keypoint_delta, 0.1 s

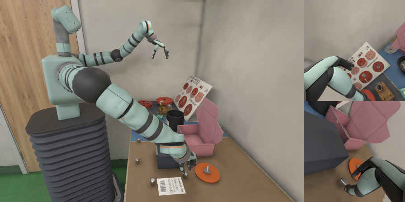R 141 460 429, 0 100 0, 86 0 52, 12, tips 12 22 104, 12 57 106, 5 36 62. L 55 67 991, 0 100 0, -99 0 -16, 81, tips 13 10 103, 18 -89 104, 3 -90 105. Base. Camera 509, 0 36 93, 100 0 0

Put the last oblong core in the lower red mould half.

R499502501504499503497499498t500500500i500500500m500500500 L500500500 B500500500
